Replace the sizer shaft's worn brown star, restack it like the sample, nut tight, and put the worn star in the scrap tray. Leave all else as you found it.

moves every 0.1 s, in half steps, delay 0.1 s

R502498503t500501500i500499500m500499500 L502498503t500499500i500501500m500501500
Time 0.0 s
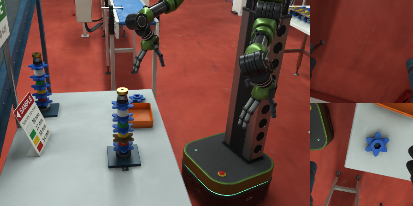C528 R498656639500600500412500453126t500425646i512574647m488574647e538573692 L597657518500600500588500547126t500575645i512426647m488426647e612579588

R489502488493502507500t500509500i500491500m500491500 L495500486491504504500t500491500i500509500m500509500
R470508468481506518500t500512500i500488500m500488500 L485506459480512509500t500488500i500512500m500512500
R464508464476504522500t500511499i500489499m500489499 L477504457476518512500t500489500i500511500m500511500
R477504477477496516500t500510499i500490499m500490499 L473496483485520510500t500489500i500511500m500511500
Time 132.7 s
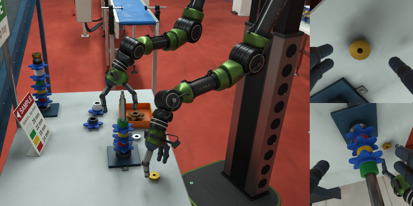C528 R469660543512584447599487501094t500444645i512555646m488555647e541610635 L505688488500600500448500415080t500549645i512452647m488452647e587609544

R454524620498522501500
R451526619498522501500
R451528619498522501500
R451530619498522501500
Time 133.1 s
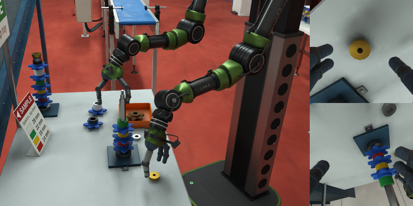C528 R461664562505583445599487490094t500444645i512555646m488555647e544613642 L505689488500600500448500415080t500549645i512452647m488452647e587609544

R451530619498524501500
R449528619500524503500
R450530618501524502500
R450530618498522501500
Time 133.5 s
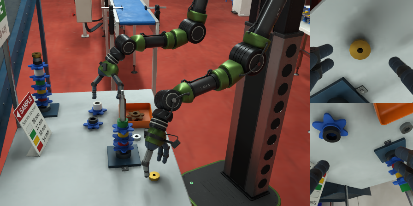C528 R452669583497583444596488476094t500444645i512555646m488555647e547614649 L505688488500600500448500415080t500549645i512452647m488452647e587609544

R451530619498522501500
R454538612498522501500
R459552602501520502500
R469562578501516502500
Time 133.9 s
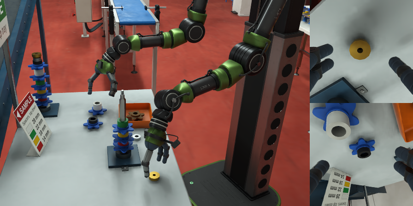C528 R442677605488582444592487463094t500444645i512555646m488555647e547615654 L505688488500600500448500415080t500549645i512452647m488452647e587609544

R482564547
R493550522
R499528506
hold
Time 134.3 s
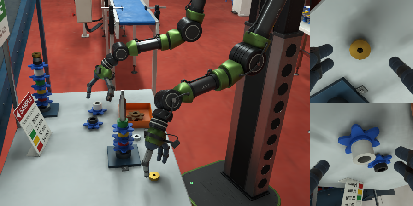C528 R439686611486582445590488459094t500444645i512555646m488555647e544614654 L505688488500600500448500415080t500549645i512452647m488452647e587609544

hold
R503498500
hold
hold
hold
R502498499
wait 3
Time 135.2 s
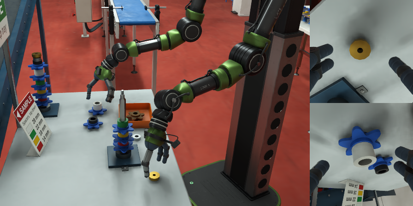C528 R439686611486582445590488459094t500444645i512555646m488555647e544614654 L505688488500600500448500415080t500549645i512452647m488452647e587609544

R499510488t500505500i500495500m500496500
R496524476500502500500
R494538467t500505500i500495500m500496500
R494546470t500502500i500498500m500499500
R495544479t500508500i500494500m500495500
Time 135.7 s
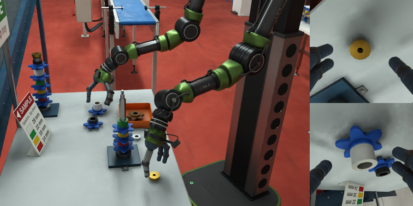C528 R438690608485582445590488458086t500448645i512551646m488552647e541613653 L505688488500600500448500415080t500549645i512452647m488452647e587609544

R500540490t500503500i500498500m500499500
R500524497t500499500i500500501m500499500
Ri500502500
Ri500501500
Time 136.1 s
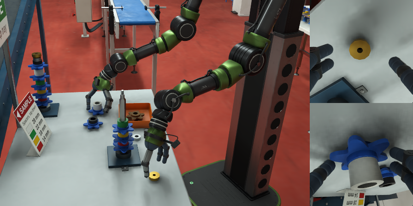C528 R438698605485582445590488458080t500452645i512549647m488549647e536612651 L505688488500600500448500415080t500549645i512452647m488452647e587609544

hold
hold
Rt500509500i500492500m500492500
Rt500512500i500488500m500489500
Rt500512500i500488500m500489500
